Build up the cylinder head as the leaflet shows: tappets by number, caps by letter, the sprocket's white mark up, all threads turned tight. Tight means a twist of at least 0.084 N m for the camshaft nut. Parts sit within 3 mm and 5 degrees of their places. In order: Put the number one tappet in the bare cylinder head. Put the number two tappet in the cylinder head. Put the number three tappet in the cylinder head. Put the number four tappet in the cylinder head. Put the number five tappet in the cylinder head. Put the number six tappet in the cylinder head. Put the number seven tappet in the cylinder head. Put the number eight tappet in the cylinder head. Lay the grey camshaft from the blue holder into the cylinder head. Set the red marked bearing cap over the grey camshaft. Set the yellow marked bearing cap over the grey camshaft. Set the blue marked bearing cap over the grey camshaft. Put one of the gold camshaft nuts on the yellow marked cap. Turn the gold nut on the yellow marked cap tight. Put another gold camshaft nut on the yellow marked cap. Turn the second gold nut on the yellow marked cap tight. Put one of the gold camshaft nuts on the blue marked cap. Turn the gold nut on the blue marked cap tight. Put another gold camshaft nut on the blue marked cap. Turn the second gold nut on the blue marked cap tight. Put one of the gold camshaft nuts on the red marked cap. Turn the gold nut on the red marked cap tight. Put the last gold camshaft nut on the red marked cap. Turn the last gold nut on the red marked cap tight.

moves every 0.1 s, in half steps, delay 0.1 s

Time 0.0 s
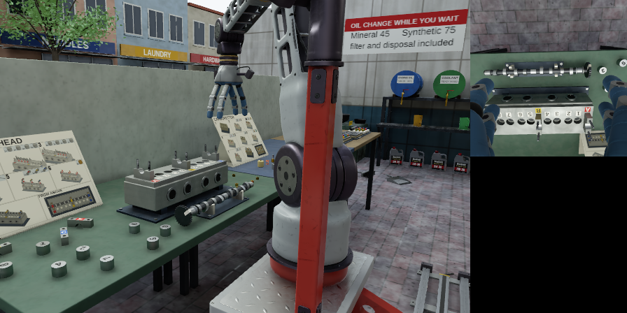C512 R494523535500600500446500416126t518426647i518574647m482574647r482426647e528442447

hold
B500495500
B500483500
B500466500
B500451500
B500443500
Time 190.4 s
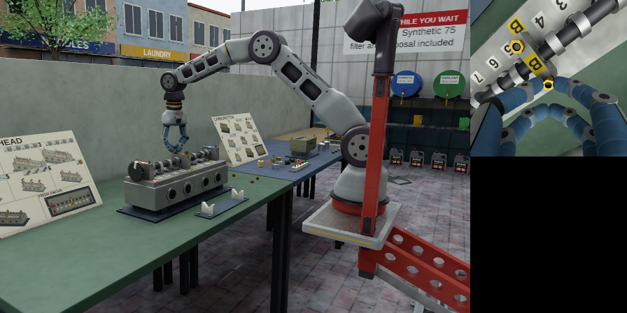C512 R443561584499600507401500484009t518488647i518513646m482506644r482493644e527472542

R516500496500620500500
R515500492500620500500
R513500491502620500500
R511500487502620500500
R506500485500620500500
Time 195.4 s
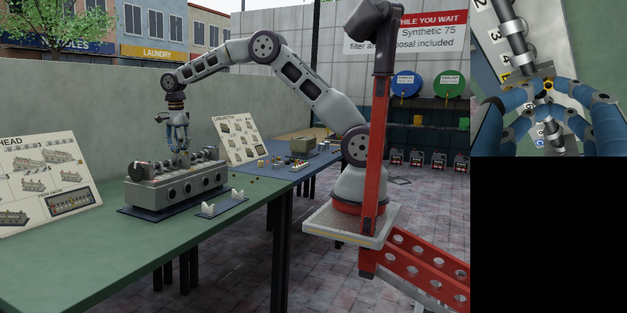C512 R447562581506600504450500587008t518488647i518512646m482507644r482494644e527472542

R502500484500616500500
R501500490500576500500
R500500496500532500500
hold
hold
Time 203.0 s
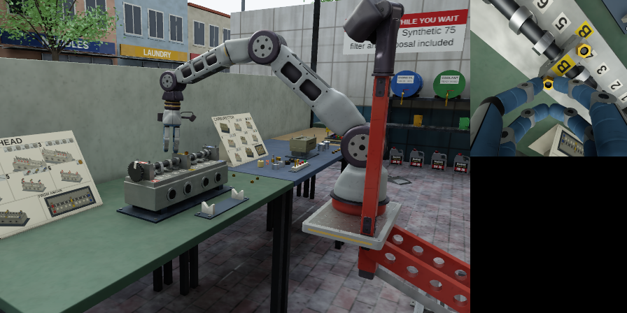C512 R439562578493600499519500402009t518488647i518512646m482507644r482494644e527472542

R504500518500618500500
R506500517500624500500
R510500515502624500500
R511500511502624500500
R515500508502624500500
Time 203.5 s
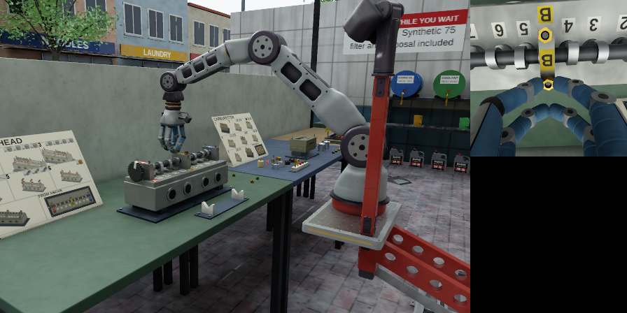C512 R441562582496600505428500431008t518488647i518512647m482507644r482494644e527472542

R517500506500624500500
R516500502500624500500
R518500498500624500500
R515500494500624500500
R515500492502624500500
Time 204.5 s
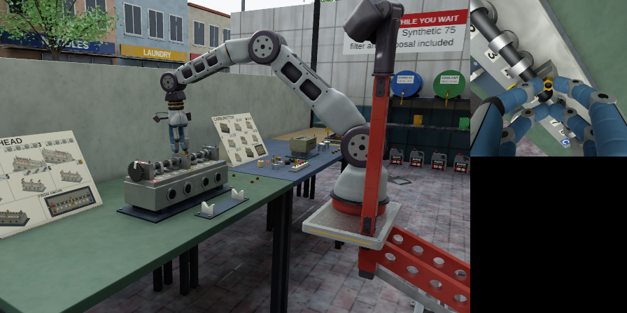C512 R448562580507600501480500598008t518488647i518512647m482507644r482494644e527472542

hold
R498500498500506500500
R500500500
hold
R498500504500474500500t500504498i500494498m500498499r500502499
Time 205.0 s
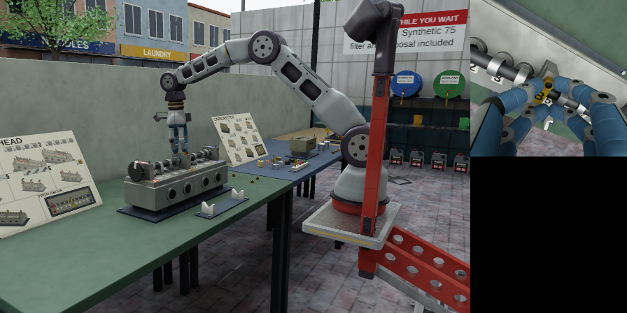C512 R448562579507600500504500600008t518488647i518512647m482507644r482494644e527472542

R497500510500430500500t499500500i500499500m500499500r500501500
R496500515500394500500t500499500i500501500m500501500r500499500
R494500515500378500500m500501500r500499500
R489500513500376500500t500499500i500501500m500501500r500499500
R487500511498378500500m500502500r500498500
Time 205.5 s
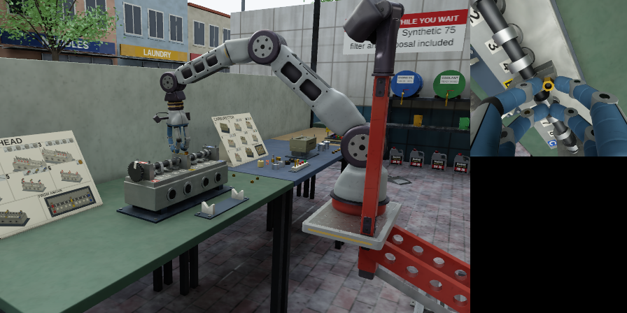C512 R446562582505600505429500571013t518486647i518515647m482508644r482492644e527472542

R485500510498378500500t500496499i500504499m500504500r500496500
R485500508500378500500i500503499
R484500502500376500500m500504501r500496501
R484500498500376500500i500501500m500504501r500495501
R483500494500378500500m500505502r500495502
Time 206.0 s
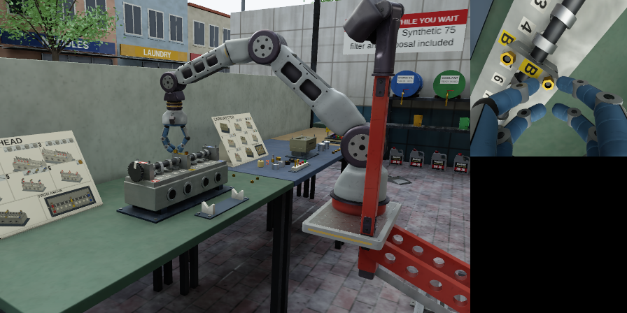C512 R442562583498600507404500473020t518482646i518518646m482513645r482488645e527472542

R485500492500378500500t501501500r500496501
R487500487498378500500m500503501r500497501
R490500485498376500500
R494500485498376500500
R498500484500378500500
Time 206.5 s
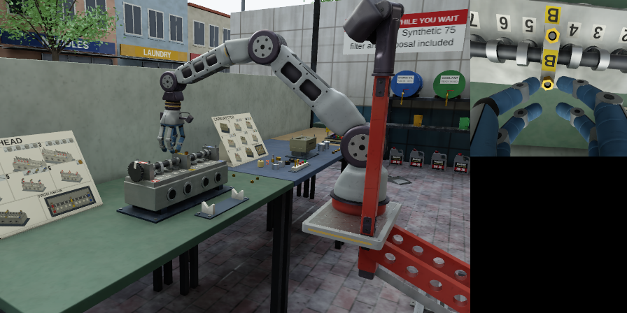C512 R439562580493600501476500403019t519483646i518518646m482517646r482483646e527472542

R499500488500404500500t500502500i500497500m500497500r500503500
R499500492500448500500t500504500i500495500m500496500r500504500
Rr500504500
R500500500500498500500t500504500i500495500m500496500r500504500
R500500500t500504500i500496500m500496500r500504500
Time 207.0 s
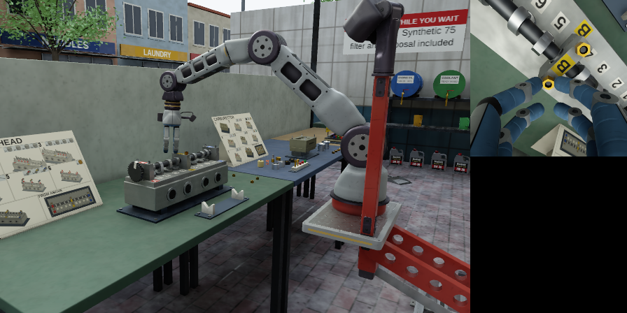C512 R439562578493600499520500402011t519486646i518514647m482513646r482487646e526472542

Rt500501499i500496498m500497499r500503499
Rt500504498i500491496m500493497r500507497
Rt500505497i500490495m500493496r500507496
R500500504500524500500t500507498i500490496m500493497r500507497
R501500510500570500500
R502500516500606500500m500496499r500504499
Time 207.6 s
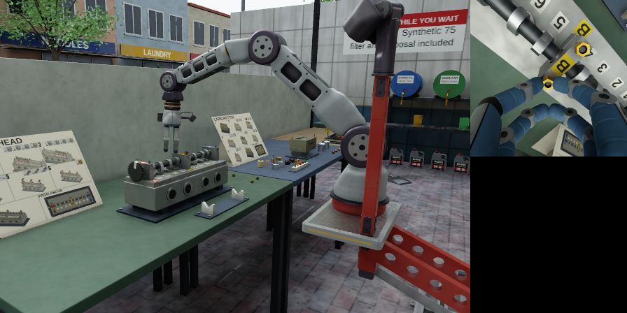C512 R439562579493600499510500400009t519488646i518512646m482507644r482494644e527472542

R504500516500620500500
R508500515502622500500
R511500513502624500500
R513500511502624500500
R517500506500624500500
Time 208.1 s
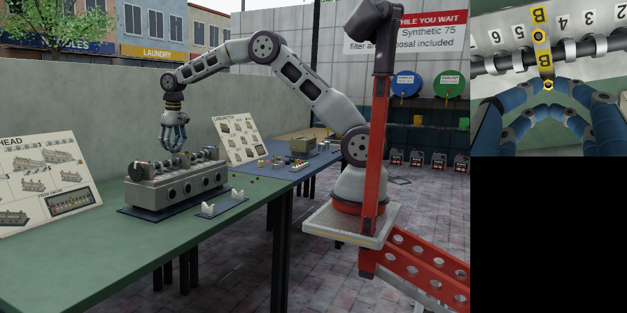C512 R441562583496600506419500441009t518488646i518512646m482507644r482494644e527472542

R517500504500622500500
R518500500500622500500
R516500496500624500500
R515500492500624500500
R513500491502622500500
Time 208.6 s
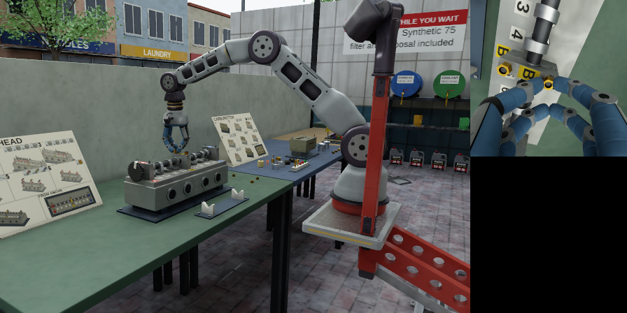C512 R445562583503600506409500542009t518488646i518512646m482507644r482494644e527472542

R511500487502622500500
R508500485500624500500
R504500483500624500500
R502500486500598500500
R499500492500552500500
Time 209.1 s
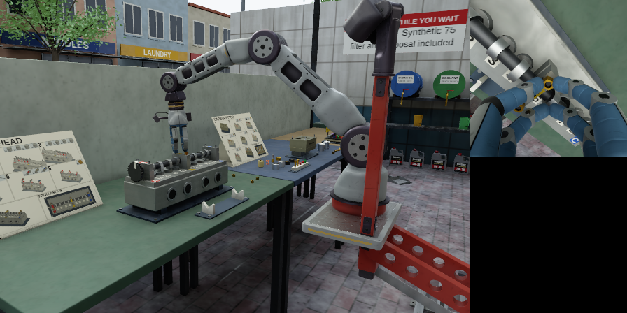C512 R448562580507600501491500600009t518488646i518512646m482507644r482494644e527472542

R500500498
hold
hold
R499500506500454500500t500503498i500495498m500498499r500502499
R497500512500408500500t500501500i500499500m500499500r500501500
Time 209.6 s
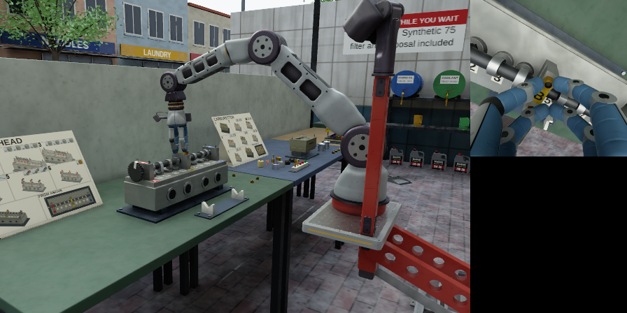C512 R448562579507600500503500600009t518488646i518512646m482507644r482494644e527472542

R494500515500380500500t500499500i500501500m500501500r500499500
R492500515500380500500m500501500r500499500
R489500513500380500500t500499500i500501500m500501500r500499500
R487500509498378500500t500499500m500502500r500498500
R485500508498378500500t500496500i500503500m500504500r500496500
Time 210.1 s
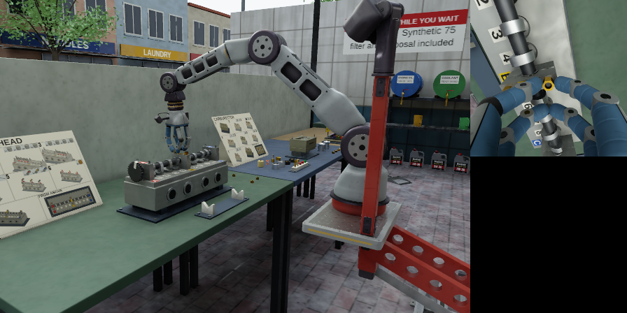C512 R446562583504600506417500556013t518485647i518515647m482508645r482492645e527472542

R482502504500378500500
R482500500500380500500t500498500i500502500m500505501r500495501
R483500496500380500500m500505502r500495502
R485500494498380500500
R487500491498378500500m500503501r500496501
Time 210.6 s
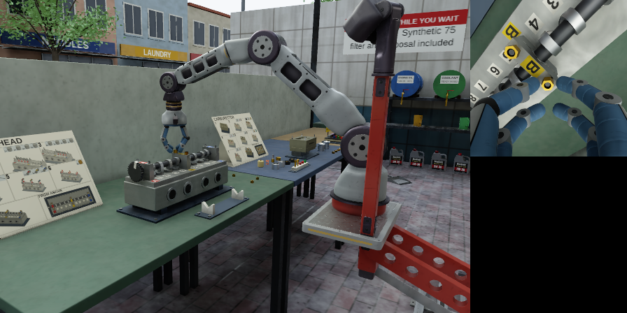C512 R442562583497600507410500456019t518483647i518517647m482514646r482486646e527472542

R489500489500378500500m500502501
R490500485500378502500m500502500
R494500483500380500500
R498500484498388500500t500502500i500498500m500498500r500501500
R499500490500426500500t500505500i500494500m500495500r500504500
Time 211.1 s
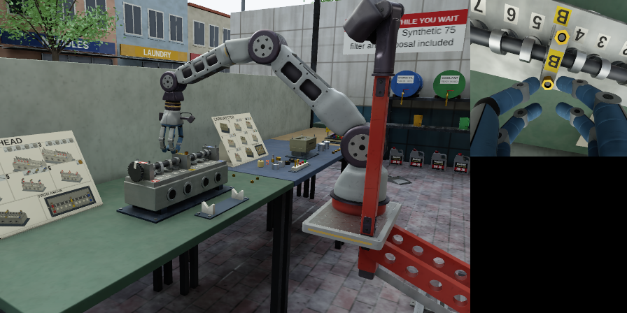C512 R439562579493600501492500400019t518483647i518517647m482517646r482483646e527472542

R500500496500468500500t500505500
Rt500505500i500499500m500495500r500505500
Rt500501500i500497499m500499500r500501500
Rt500504498i500492497m500495498r500505498
Rt500507496i500487495m500492496r500508496
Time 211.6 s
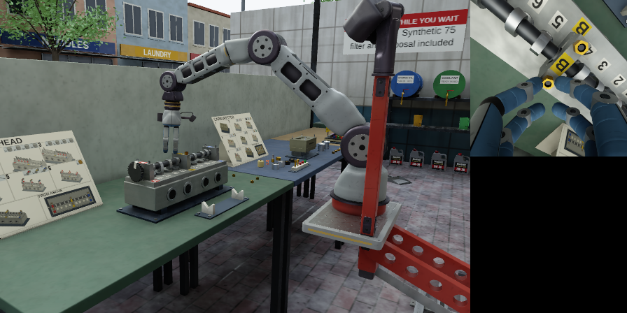C512 R439562578493600499515500401013t518487647i518515647m482511647r482488646e526472542

hold
Rt500507497r500505498
Rt500506498i500491497m500498500r500502500
R500500502500506500500t500505498i500493497m500499500r500500501
R501500506500546500500
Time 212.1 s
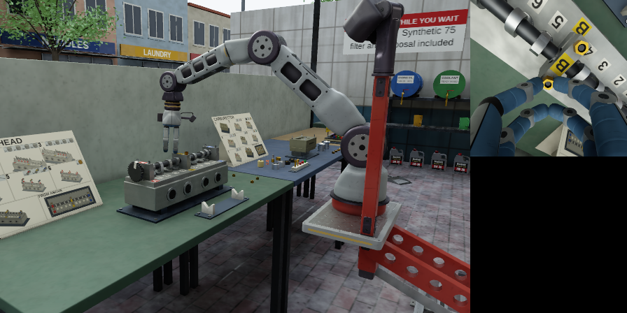C512 R439562578493600499514500401009t518487646i518512646m482506644r482492644e526472542

R501500514500590500500i500492497r500501499
R506500515500616500500
R508500515502620500500t500506498m500498499r500502499
R511500513502620500500t500507498i500491497m500497499r500503499
R513500511500620500500i500490496m500496498
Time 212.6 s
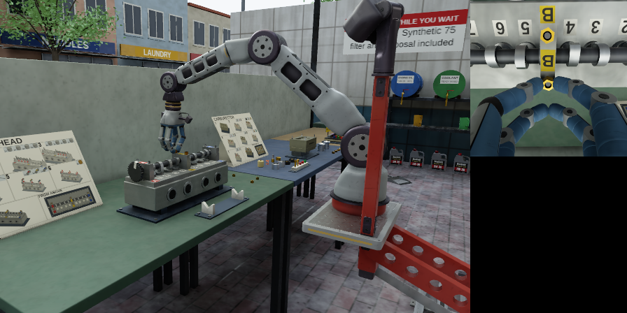C512 R440562582495600505431500428009t518487646i518512646m482506644r482492644e527472542

R515500508500622500500
R517500504500622500500
R516500500502622500500m500497499r500504499
R516500498500620500500
R515500494500620500500
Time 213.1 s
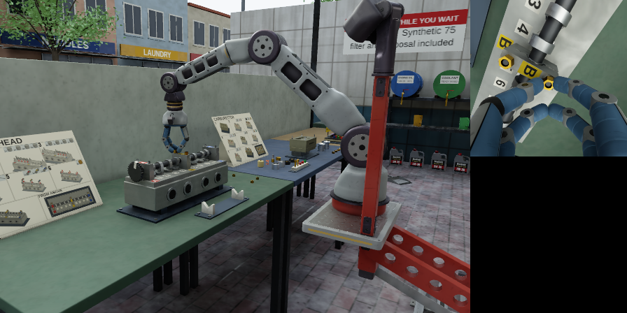C512 R445562583502600507403500523009t518488647i518512646m482506644r482493644e527472542

R515500490500622500500
R513500487502622500500
R508500485500622500500
R506502483500620500500
R504502485500612500500
